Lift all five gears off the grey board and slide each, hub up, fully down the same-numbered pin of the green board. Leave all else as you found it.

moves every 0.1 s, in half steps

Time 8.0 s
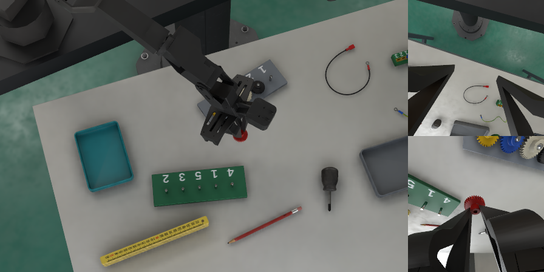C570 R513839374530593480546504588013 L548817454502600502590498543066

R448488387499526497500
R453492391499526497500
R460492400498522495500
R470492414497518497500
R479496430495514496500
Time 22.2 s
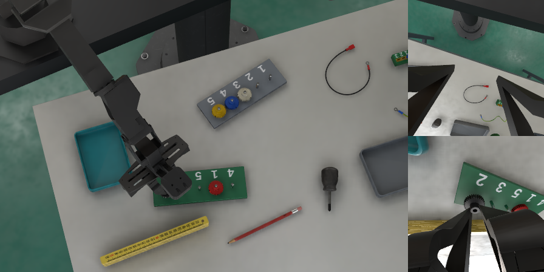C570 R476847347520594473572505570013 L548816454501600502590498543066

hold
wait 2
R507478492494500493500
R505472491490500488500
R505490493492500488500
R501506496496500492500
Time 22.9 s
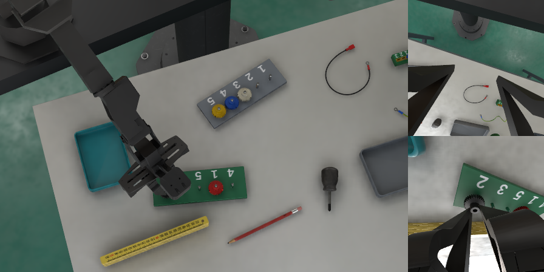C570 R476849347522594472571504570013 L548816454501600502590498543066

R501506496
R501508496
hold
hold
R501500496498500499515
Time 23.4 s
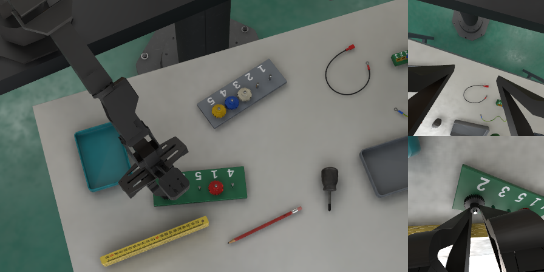C570 R476851347523593472571503570013 L548816454501600502590498543066

hold
hold
R501496496
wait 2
R505464491495500496500
R512436490492500493500
R520420503492498493500
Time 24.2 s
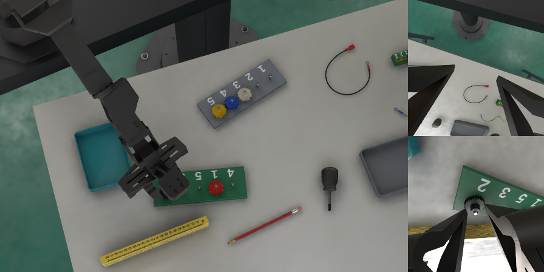C570 R475850347523593472571503570028 L548816454501600502590498543066

R533408521492494493500
R554414554494486493500
R573428585495476496500
R583442605495470496500
R584450612495468496500
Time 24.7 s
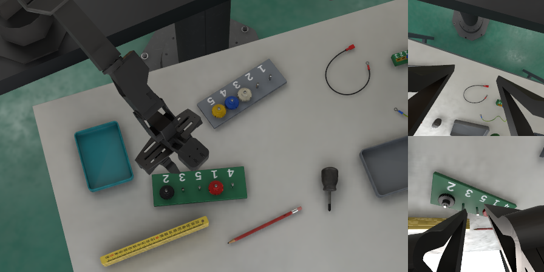C570 R486842361526593475563503578028 L548816454501600502590498543066

R587454609494470493500
R589458605494470493500
R590474604497470497500
R587490605499468497500
R590494608499470497500
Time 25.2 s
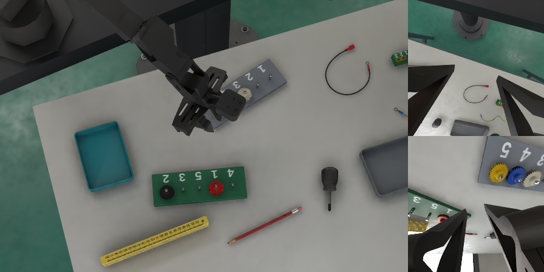C570 R502841383531593481545504589028 L548816454501600502590498543066

R587500609499470497500
R584496602499474497500
R575494585499478497500
R559492560500484496500
R546494538498490495500
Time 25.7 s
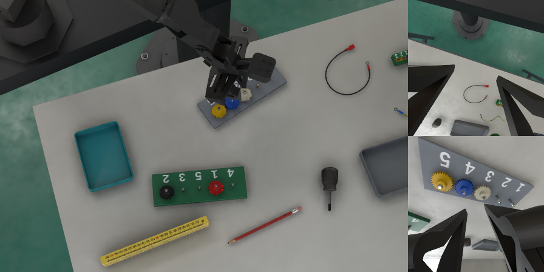C570 R515843402533593487529503596028 L548816454501600502590498543066

R533492521498494495500
R526492510
hold
hold
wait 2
R509498499500498496500
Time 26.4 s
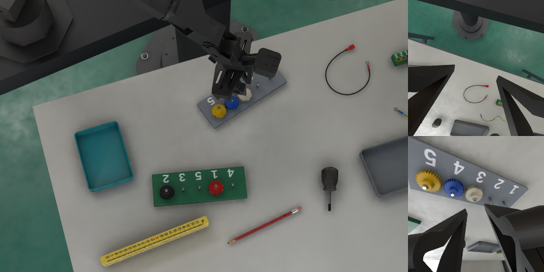C570 R517845404533593487528503596028 L548816454501600502590498543066

R508514503499498497500
R505526504
R502530505500500500495
R502524505
R503516503
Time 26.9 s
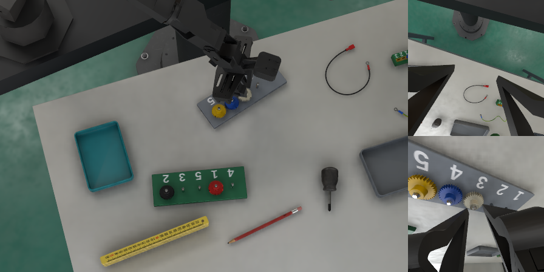C570 R518850404533594487527503596023 L548816454501600502590498543066

hold
hold
hold
R504494500499500497477
hold
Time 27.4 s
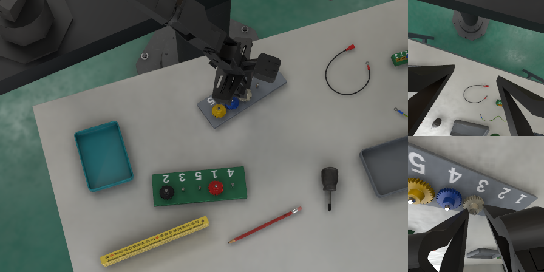C570 R518851404533594487527503596014 L548816454501600502590498543066

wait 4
R509478499498500495500
R512466496496500492500
R513464494
R513462494
hold
hold
R513452494497500490500
R515442493
R515430493
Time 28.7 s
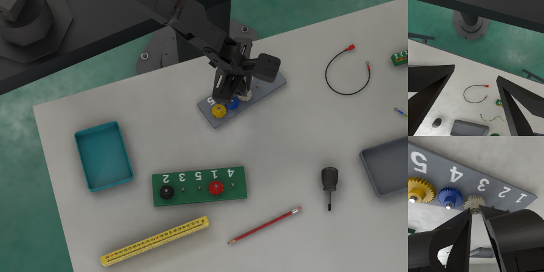C570 R517851404533594487527504596013 L548816454501600502590498543066

R515422493
R515418493
R515418493
R517422494
R517430494
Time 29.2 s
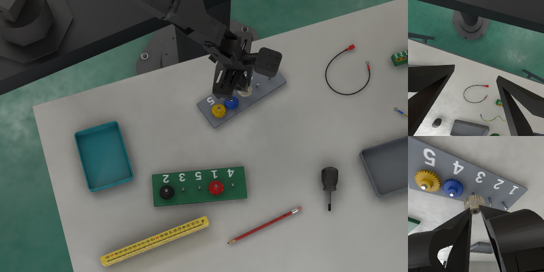C570 R517844404532594487527504596013 L548816454501600502590498543066

hold
hold
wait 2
R507450488497502490500
R499450480496504492500
R484448462496508492500
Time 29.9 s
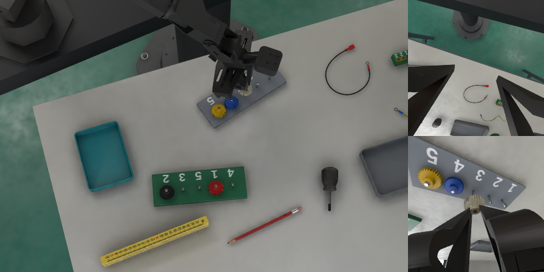C570 R517843404532594487528504596013 L548816454501600502590498543066

R472448443496512492500
R457452416498520493500
R447452395498524493500
R441454384498528493500
R438458381496530492500
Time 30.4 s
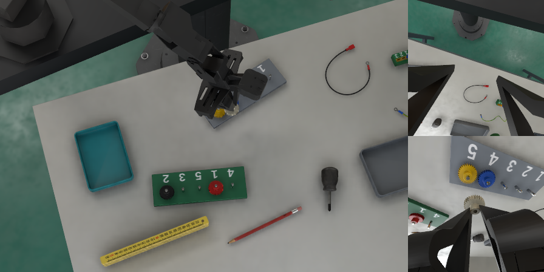C570 R509840389531594483539504592013 L548816454501600502590498543066

R438470381498530495500
R439482382497530497500
R438484379497530497500
R441486378497530497500
R444490385497528497500
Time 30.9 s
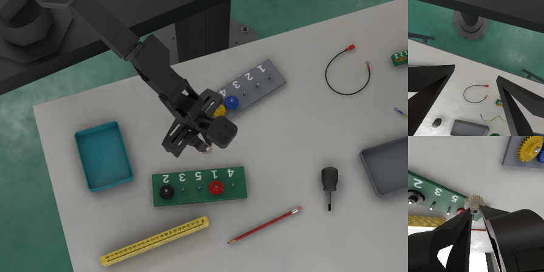C570 R495840366527594477557504582013 L548816454501600502590498543066

R449492396497524497500
R458494412497520497500
R470496427495516496500
R481500448
R493504467
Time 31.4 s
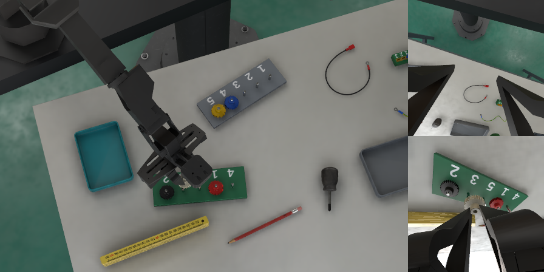C570 R485842350523594474568504573013 L548816454501600502590498543066

R501504481497502497500
R503504491
hold
hold
hold
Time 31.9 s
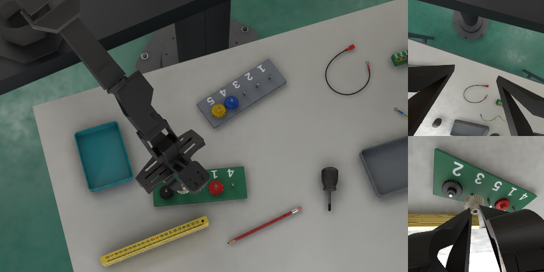C570 R484844349523594473569504573013 L548816454501600502590498543066

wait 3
R503492492496500499500
R503492492496498499500
R501494492
R503496492496498499500
R503498492
R502500494498500499500
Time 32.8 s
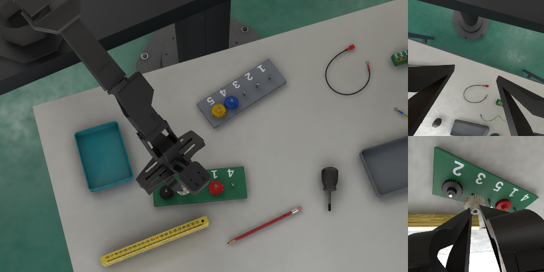C570 R484845348523593473568505573013 L548816454501600502590498543066

R502500494
R502500494
R504502495498500499500
R504500495
R503498497498500499500
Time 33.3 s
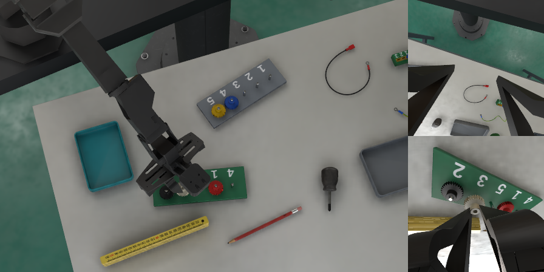C570 R484847348522594473568505573013 L548816454501600502590498543066

hold
hold
R502494494497500497500
R500498494498500495500
R500506494
R500514494
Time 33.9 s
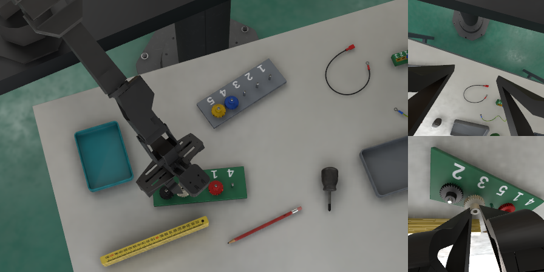C570 R484849348523593473568504573013 L548816454501600502590498543066

R500514496
R500510496
R501504496
hold
hold
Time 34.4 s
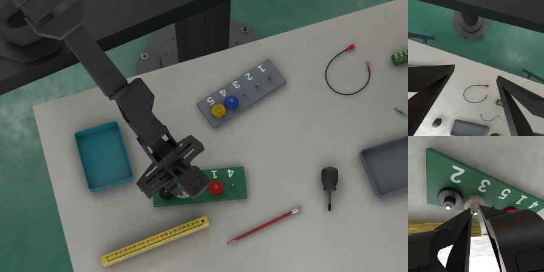C570 R484851348524593473568504573013 L548816454501600502590498543066

R501498496499500497515
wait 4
R502498501
hold
hold
R507466494495500496500
R510436491492500493500
R514420503494498493500
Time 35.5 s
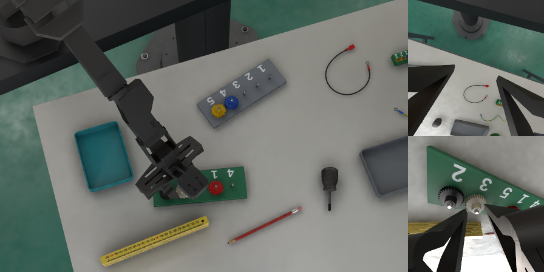C570 R484851347524593473568504573028 L548816454501600502590498543066

R521408525494494493500
R540412560494486493500
R557426594494478493500
R570442616494472493500
R574452621494470493500
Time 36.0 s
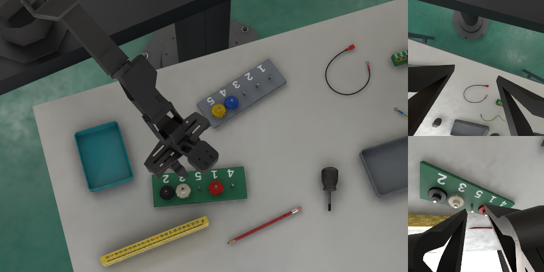C570 R490842360527593475561504579028 L548816454501600502590498543066

R573456619495470492500
R570460616496470492500
R568464615496470492500
R566470614496472492500
R557490604498474495500
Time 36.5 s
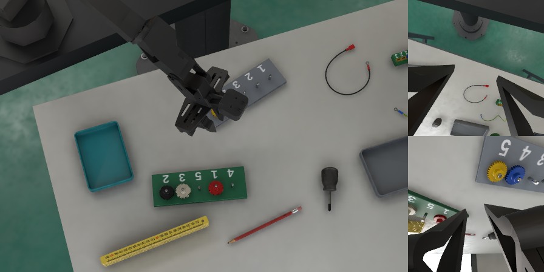C570 R503841384532593481543504590028 L548816454501600502590498543066

R547506592501478498500
R535510566500484500500
R525514548500490500500
R519510528
R513502516
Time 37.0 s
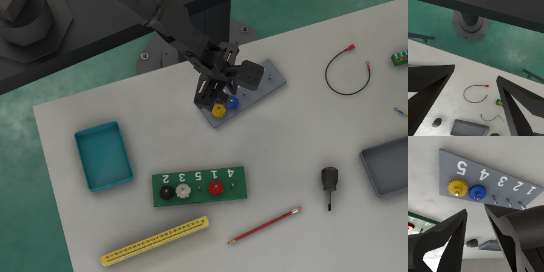C570 R510844398533593485533503594028 L548816454501600502590498543066

hold
hold
hold
R505504504
R504514506499498497500
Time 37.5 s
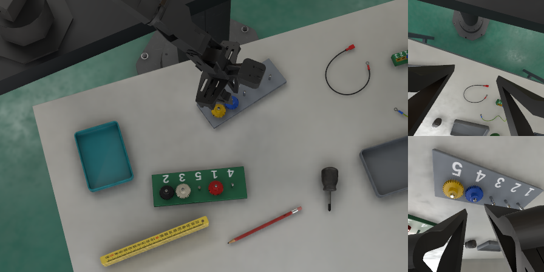C570 R510846399533593485533503594028 L548816454501600502590498543066

R504522508
R504524506499498497495
R505520504
R506512502
R506504502
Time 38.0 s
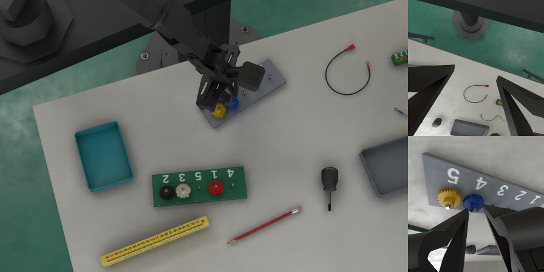C570 R510851400534593485532503595023 L548816454501600502590498543066

hold
hold
R504494501500498500477
hold
hold
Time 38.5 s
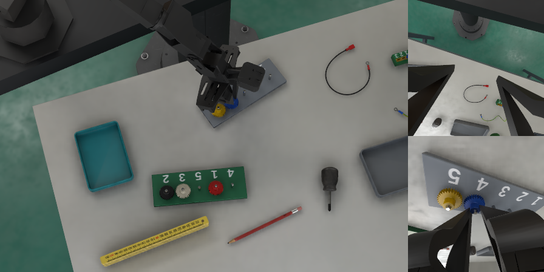C570 R510851400533593485532503595013 L548816454501600501590498543066

hold
R506492502499500497500
hold
hold
R510478497498500495500
R513466494496500492500
R515464493
hold
R515462493
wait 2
R515452493497500490500
R517442494495500490500
R517432494
R518424492
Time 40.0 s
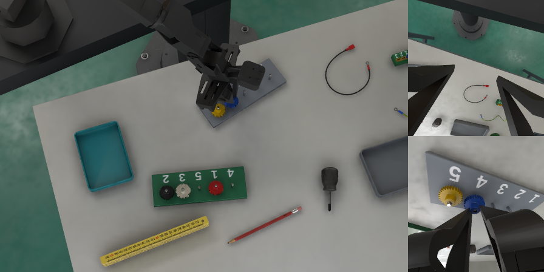C570 R510849400533593485532504595013 L548816454501600501590498543066

R517420494
R517418494
R517424494
R515432493
hold
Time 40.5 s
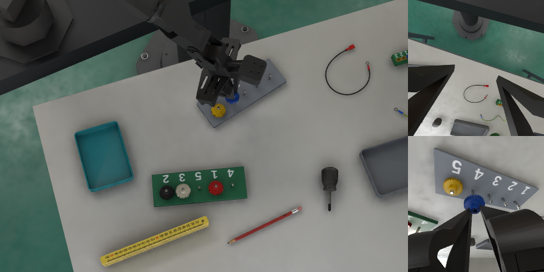C570 R510843399533593485532504595013 L548816454501600501590498543066

hold
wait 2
R514458486497502490500
R513460477498502493500
R511462459498506495500
R508468439499510497500
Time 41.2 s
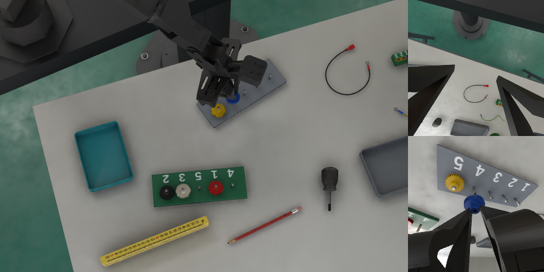C570 R511841398533593485533504594013 L548816454501600501590498543066

R507474413499516497500
R504478391499518497500
R504478375498522495500
R505476372498522495500
R508480371498524495500
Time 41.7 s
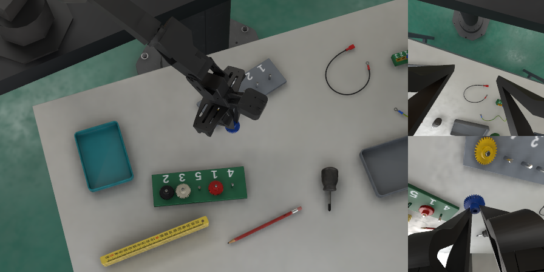C570 R510839378531593481544504590013 L548816454501600501590498543066

R508484375497522497500
R509488384497520497500
R508492392497518497500
R508494409497516497500
R506496426497512497500
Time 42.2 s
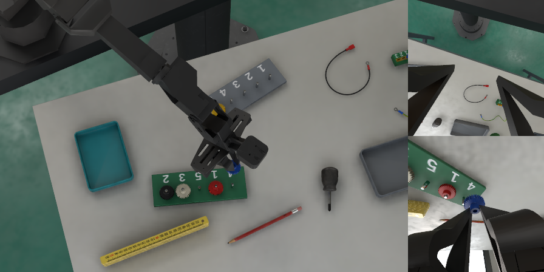C570 R511841357528593477556504583013 L548816454501600501590498543066

R506496449
R508498467496504494500
R509496482
R508496490498500495500
R505492493497500497500
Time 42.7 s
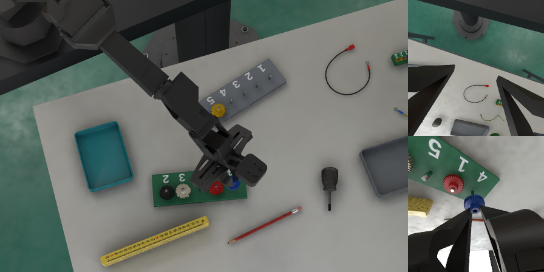C570 R511844351528593476559504581013 L548816454501600501590498543066

hold
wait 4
R504488495
R502490494498500499500
R502492494
R502494494
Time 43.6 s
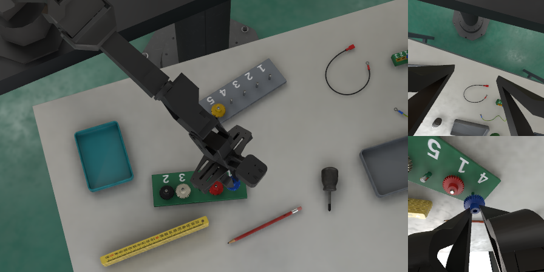C570 R510845351527593476558504581013 L548816454501600501590498543066

R504492495
R505492493
R505494493
R505496493498500499500
R504498495
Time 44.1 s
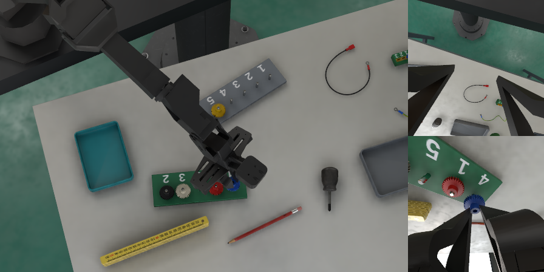C570 R510846351527593476558504581013 L548816454501600501590498543066

R504498495
hold
hold
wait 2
R505472491496500492500
R508464490493500489500
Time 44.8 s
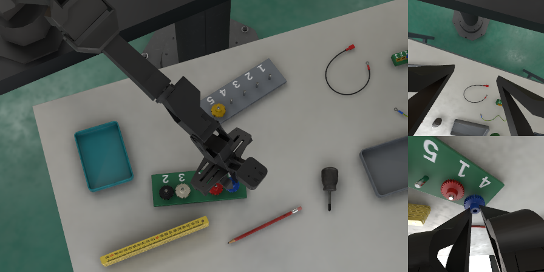C570 R510848351526594476558504581013 L548816454501600501590498543066

R505484491495500490500
R505502493498500495500
R504504495
R502504494
hold
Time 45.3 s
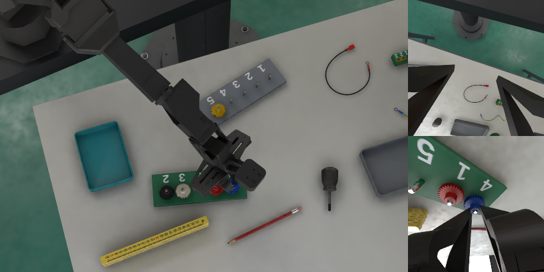C570 R510851351528593476558504581013 L548816454501600501590498543066

R501496496
hold
R501494496
R501494496499502497515
hold
hold
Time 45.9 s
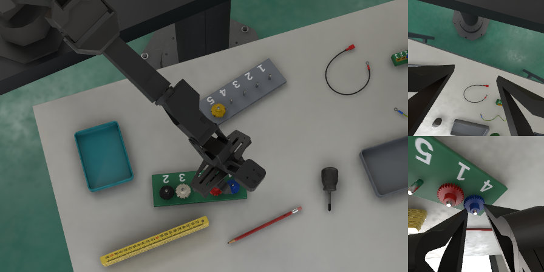C570 R511851351528593476558503581028 L548816454501600501590498543066

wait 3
R507460492496500494500
R512428492495500492500
R509414505495498492500
R505402525495496492500
R500402558493490491500
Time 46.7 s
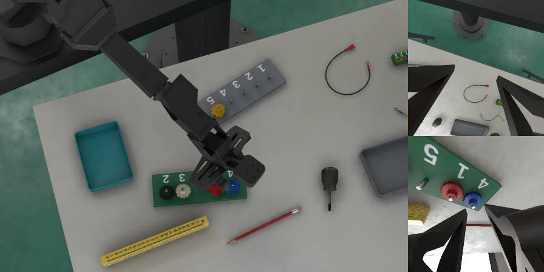C570 R510846352528593476558503582028 L548816454501600501590498543066

R493418593494484493500
R490432618496480494500
R489442628496478494500
R484454629496478494500
R481462625496480492500
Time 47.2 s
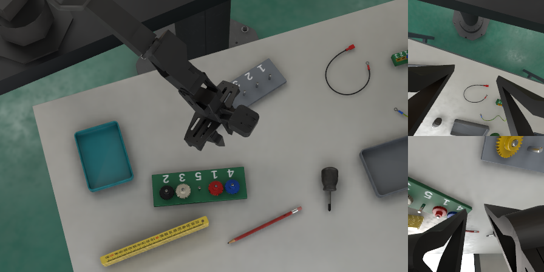C570 R506841376530593480546504589028 L548816454501600501590498543066

R482472613496482492500
R488478596498486493500
R493482572498490495500
R498486551498494495500
R500492530498496495500
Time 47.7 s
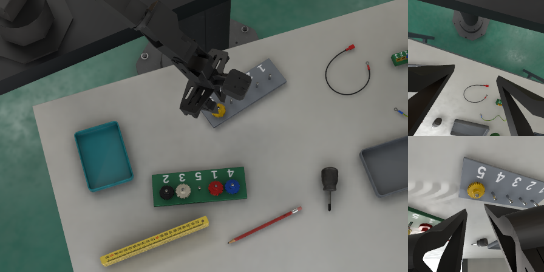C570 R503843393531594484539503592028 L548816454501600501590498543066

R501500515499496497500
R500496504
hold
R504490500
hold
R504490500
R504502500
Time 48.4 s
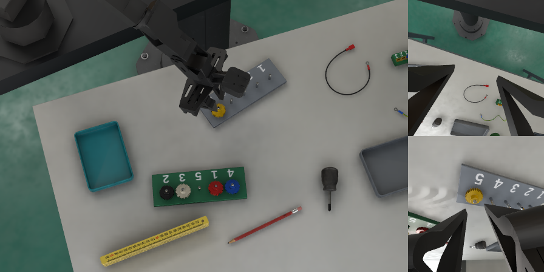C570 R502845395531594484537503593028 L548816454501600501590498543066

R504514500499500497500
R504524501
R504528501498500499494
R504522501
R504514501
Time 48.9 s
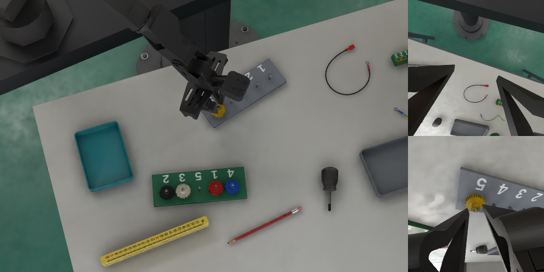C570 R502850395531594484538504593022 L548816454501600501590498543066

hold
R504500501
hold
R504496501501500498478
hold
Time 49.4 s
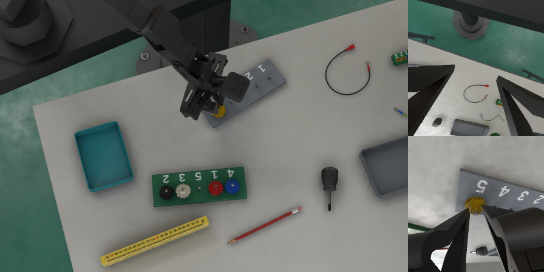C570 R502851395531594484538504593013 L548816454501600501590498543066

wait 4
R510482497498500495500
R512470496496500492500
R515468495
hold
hold
R515456493
R518446492495500490500
R518436492
R518428492
